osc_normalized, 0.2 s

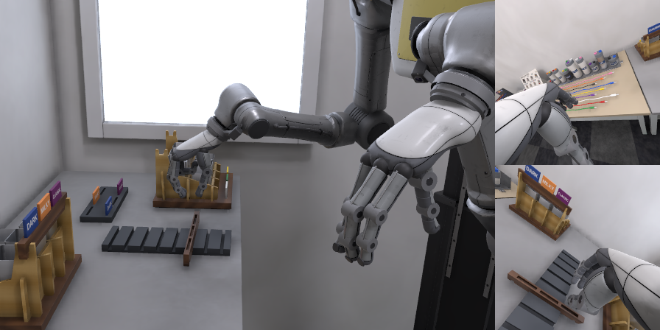R 362 -460 126, -1 0 -100, 84 -54 -1, 21, tips 15 32 134, 25 69 135, 7 69 135, -11 43 71. L 445 199 322, 0 0 -100, -100 0 0, 104, tips 9 10 133, 25 -112 135, 6 -113 135, -11 -113 131. Base. Camera 852 540 560, -51 -80 -31, -85 53 4

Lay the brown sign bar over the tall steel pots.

[0.042, 0.116, -0.184, 0.000, 0.000, 0.000, 0.60, 0.000, 0.000, 0.000, 0.000, 0.000, 0.000, 0.000, 0.000, 0.000, 0.000, 0.000, 0.000, 0.001, 0.003, -0.001, 0.000, 0.000, 0.000, -1.00, 0.000, 0.000, 0.000, 0.000, 0.000, 0.000, 0.000, 0.000, 0.000, 0.000, 0.000, 0.000, 0.000, 0.000, 0.000]
